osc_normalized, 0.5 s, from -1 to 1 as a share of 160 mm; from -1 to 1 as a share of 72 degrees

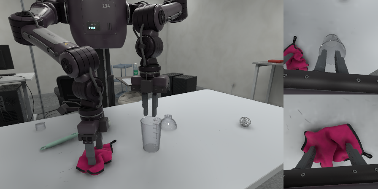R 565 -93 25, 1 1 -100, -93 36 0, 70. L 566 92 133, 1 0 -100, 62 78 0, 18. Base. Camera 1036 -98 336, -91 31 -27, 33 94 -2

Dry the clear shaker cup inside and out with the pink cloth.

[-0.003, -0.001, -0.035, -0.001, 0.002, 0.002, -0.27, 0.047, -0.006, -0.330, 0.000, 0.006, 0.000, 0.67, 0.000, 0.000, 0.000]
